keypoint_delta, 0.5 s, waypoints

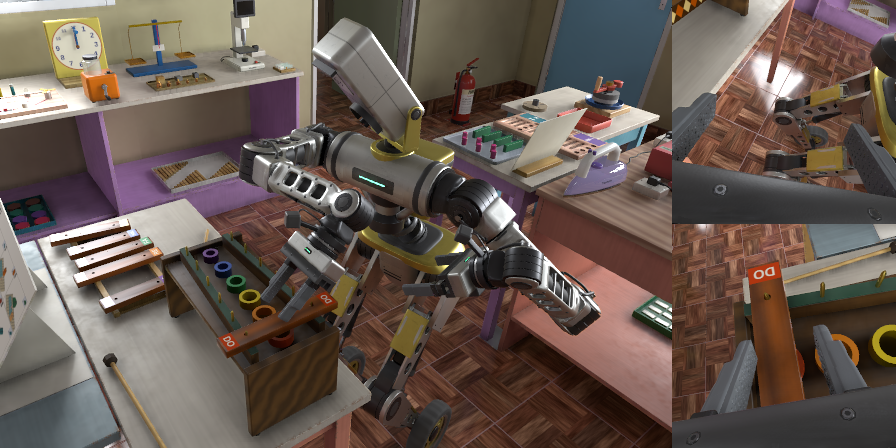R -79 615 708, -60 67 -44, -59 0 81, 50. L 201 640 838, -64 52 56, 64 -3 77, 110. Base. Camera 1599, 2 53 85, 100 -4 0

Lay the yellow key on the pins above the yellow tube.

R359479626496500504499500506 L500500500499500501499500501 B500500500
